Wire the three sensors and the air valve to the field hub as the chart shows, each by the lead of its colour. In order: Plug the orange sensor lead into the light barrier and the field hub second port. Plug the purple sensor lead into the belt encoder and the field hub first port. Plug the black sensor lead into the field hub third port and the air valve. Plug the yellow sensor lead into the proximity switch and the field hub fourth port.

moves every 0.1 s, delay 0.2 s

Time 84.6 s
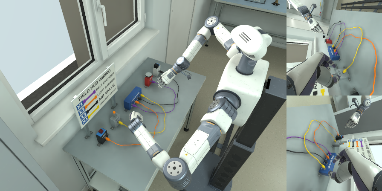C546 R533753522450580532447500415016t515525624i515569625m506544574r490540566l478539559e619666573 L484754436448581529451500413017t515475624i515431626m506457574r490460566l479461560e534695333

hold
hold
hold
hold
hold
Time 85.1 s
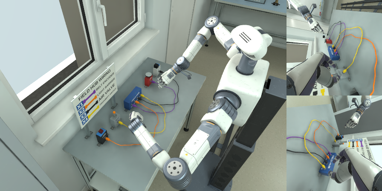C546 R533753522450580532447500415016t515525624i515569625m506544574r490540566l478539559e619666573 L484754436448581529451500413017t515475624i515431626m506457574r490460566l479461560e534695334

hold
hold
hold
hold
hold
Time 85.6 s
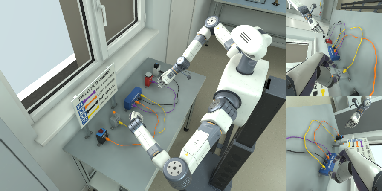C546 R533753522450580532447500415016t515525624i515569625m506544574r490540566l478539559e619666573 L484754436448581529451500413017t515475624i515431626m506457574r490460566l479461560e534695334

done
